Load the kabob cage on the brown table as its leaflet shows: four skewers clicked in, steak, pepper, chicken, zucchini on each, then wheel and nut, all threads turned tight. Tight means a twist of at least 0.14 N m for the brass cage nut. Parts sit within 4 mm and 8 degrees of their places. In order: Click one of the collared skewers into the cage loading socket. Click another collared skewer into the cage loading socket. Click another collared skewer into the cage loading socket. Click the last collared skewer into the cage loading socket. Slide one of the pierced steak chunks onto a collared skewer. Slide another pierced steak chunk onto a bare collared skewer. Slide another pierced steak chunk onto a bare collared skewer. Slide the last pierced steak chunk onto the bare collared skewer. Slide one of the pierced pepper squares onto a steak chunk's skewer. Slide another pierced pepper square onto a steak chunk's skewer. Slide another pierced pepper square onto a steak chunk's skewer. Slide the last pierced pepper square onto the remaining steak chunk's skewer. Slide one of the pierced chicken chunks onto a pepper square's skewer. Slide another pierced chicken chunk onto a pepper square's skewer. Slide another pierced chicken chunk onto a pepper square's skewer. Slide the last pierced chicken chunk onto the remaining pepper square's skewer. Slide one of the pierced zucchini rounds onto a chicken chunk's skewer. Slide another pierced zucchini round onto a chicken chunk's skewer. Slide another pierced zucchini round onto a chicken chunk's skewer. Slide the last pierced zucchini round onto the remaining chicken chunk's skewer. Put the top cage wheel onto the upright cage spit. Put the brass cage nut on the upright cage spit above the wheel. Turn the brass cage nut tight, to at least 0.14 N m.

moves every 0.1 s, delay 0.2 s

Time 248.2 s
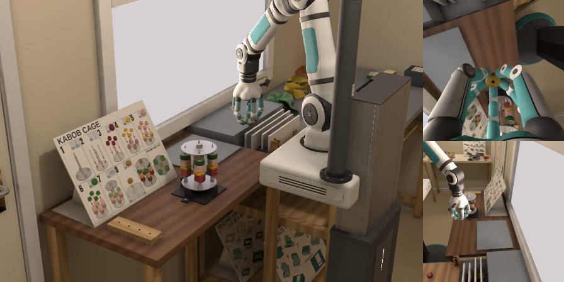C523 R532709789500600500485500401023t500480646i519494647m511515647r489515647l481493647e575583720

R478483473500481501500
R478486473499481501500
R477489473499481500500
R477492473499482500500
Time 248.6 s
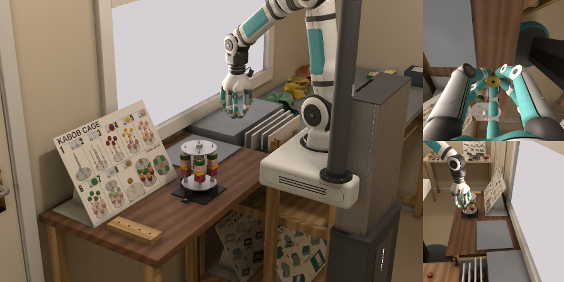C523 R522700777500600501514501401023t500480646i519494647m511515647r489515647l481493647e578582712

R478495473499482500500
R478497473499481501500
R478499473499481501500
R478501473500482501500t500506497r504492496
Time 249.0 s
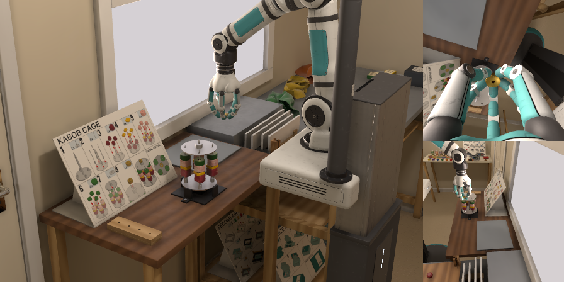C523 R511697765501600500542500409023t500480646i519494647m511515647r489515647l481493647e578581709

R478503473500482500500
R478505473499481500500
R478508473499481501500
R480510475500483501500
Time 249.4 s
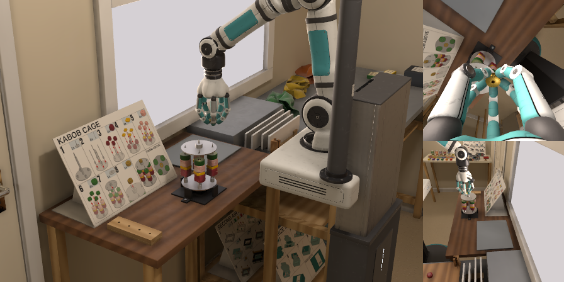C523 R501698753501600500566500425023t500480646i519494646m511515647r489515647l481493647e574582709

R485512480500487500500
R490512487499491501500
R496507494499496501500
hold
